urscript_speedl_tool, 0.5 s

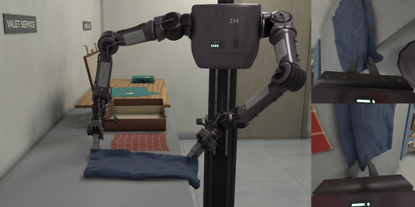R -273 536 1506, 1 72 -70, 0 -70 -72, 28. L 151 537 1410, -67 68 -30, 40 67 62, 28. Base. Camera 571, 0 21 98, 100 0 0

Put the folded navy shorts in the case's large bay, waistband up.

speedl(in_tool([0.000, -0.004, -0.015, 0.00, 0.00, 0.00]), a=5) # right
rq_move(191) # right
speedl(in_tool([0.001, 0.000, -0.012, -0.02, 0.01, -0.06]), a=5) # left
rq_move(189) # left
set_base([0.000, 0.000, 0.000])
